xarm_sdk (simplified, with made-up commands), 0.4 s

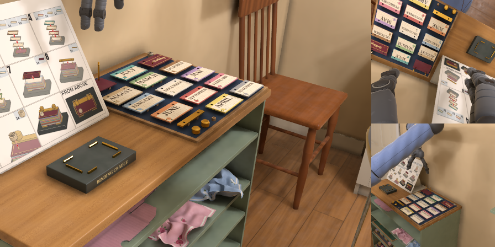R 767 -233 1037, 0 0 -100, 0 100 0, 152, tips 0 -92 177, 15 90 178, -15 90 178. Camera 397 829 1346, 14 -88 -46, -98 -19 7
arm.set_servo_cartesian([767.1, -233.3, 1037.4, -179.9, -0.2, 180.0])
arm.set_gripper_position(850)
arm.move_thumb(0.0, -91.7, 176.7)
arm.move_index(15.2, 90.2, 178.2)
arm.move_middle(-15.2, 90.2, 178.2)

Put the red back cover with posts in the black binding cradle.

arm.set_servo_cartesian([724.2, -342.0, 1037.8, -180.2, -0.1, 171.7])
arm.move_index(15.2, 90.1, 178.2)
arm.move_middle(-15.2, 90.1, 178.2)
